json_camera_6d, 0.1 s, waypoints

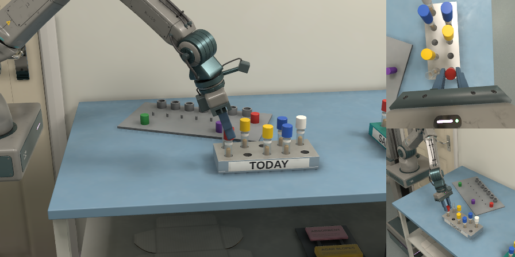R 87 7 1422, 35 85 39, 11 38 -92, 25. Base. Camera 1492, -1 -93 -38
{"arm": {"position": [0.087, 0.007, 1.422], "rotation": [0.931, -0.362, -0.042, 0.106, 0.381, -0.919], "gripper": 0.025}, "base": [0.000, 0.000, 0.000]}

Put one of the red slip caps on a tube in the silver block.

{"arm": {"position": [0.087, 0.006, 1.422], "rotation": [0.931, -0.361, -0.042, 0.106, 0.381, -0.918], "gripper": 0.041}, "base": [0.000, 0.000, 0.000]}
